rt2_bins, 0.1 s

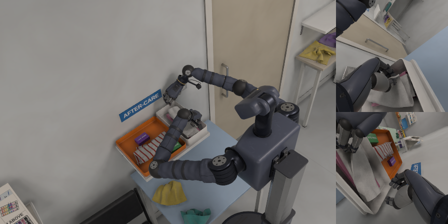R 687 19 462, 39 7 -92, -19 98 0, 32, tips 15 23 124, 21 71 125, 4 70 125, -13 71 121, -28 73 110. L 494 20 397, 24 3 -97, -14 99 0, 0, tips 16 -42 123, 21 -57 125, 4 -56 124, -12 -52 122, -27 -54 109. Base. Camera -460 776 1763, 60 -37 -71, -63 -77 -13

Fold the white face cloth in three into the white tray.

0 128 128 128 128 128 128 170 128 128 128 128 128 128 128 128 128 128 128 128 128 128 128 128 127 128 128 128 128 230 128 132 128 128 125 128 128 126 128 128 126 128 128 126 128 128 128 128
